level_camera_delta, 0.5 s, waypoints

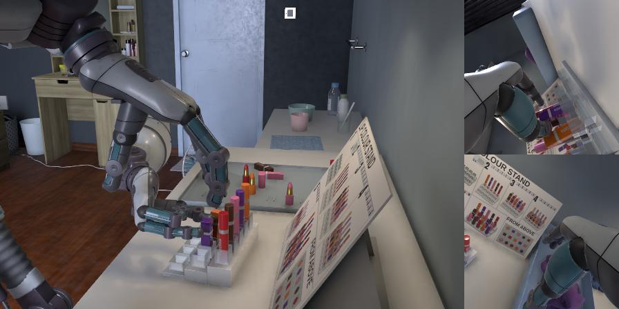R -89 209 550, 0 100 0, 97 0 -23, 119, tips 21 -14 152, 30 130 154, 6 130 155. L -62 375 772, 94 16 -30, 30 3 95, 20, tips 21 -29 153, 23 -84 155, 9 -54 92. Base. Camera 462, 0 30 96, 100 0 0

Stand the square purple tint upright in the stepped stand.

R500500500500500500500t500500500i500500500 L505451512492493502504t500503501i500500500m500500500 B500500500
